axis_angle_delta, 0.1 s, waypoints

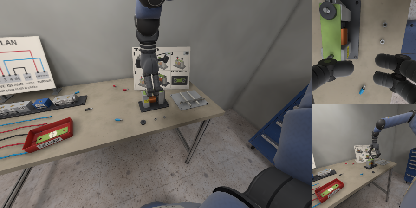R 557 -99 158, 5 0 -100, -100 -6 -5, 30, tips 0 -27 159, 15 26 160, -15 25 160. Base. Head -14 40. Camera 137 -25 433, 74 -18 -64, -24 -97 0

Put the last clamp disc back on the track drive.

position: -5.3 5.3 -4.8; rotation: 0.54 -0.84 0.12 1.1; thumb: 0.0 0.0 0.0; index: 0.0 -0.1 0.0; middle: 0.0 -0.1 0.0
base: 0.0 0.0 0.0
head: 0.6 0.0
